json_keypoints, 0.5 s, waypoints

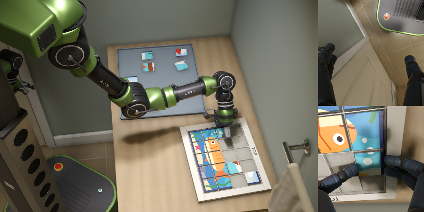R 408 -626 824, 0 0 -100, 76 65 0, 41, tips 0 -29 129, 12 30 131, -12 30 131. L 157 225 764, 21 1 -98, -98 -5 -21, 126, tips 0 75 145, 12 -74 147, -12 -74 147. Base. Camera -559 -908 2253, 53 31 -79, 51 -86 0
{"right": {"points": [408.3, -625.2, 944.0, 384.6, -645.8, 824.2, 431.2, -605.7, 823.8], "thumb": [0.0, -28.8, 128.8], "index": [11.5, 29.8, 130.7], "middle": [-11.5, 29.7, 130.7]}, "left": {"points": [131.5, 223.8, 880.8, 85.2, 221.7, 748.2, 227.9, 229.1, 778.8], "thumb": [0.0, 75.2, 145.4], "index": [11.5, -74.1, 146.5], "middle": [-11.5, -74.1, 146.5]}, "base": [0.0, 0.0, 0.000]}

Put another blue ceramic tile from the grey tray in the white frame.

{"right": {"points": [415.8, -617.5, 961.6, 389.3, -641.8, 841.8, 441.2, -593.9, 841.4], "thumb": [0.0, -34.4, 131.7], "index": [11.5, 33.4, 132.7], "middle": [-11.5, 33.4, 132.7]}}
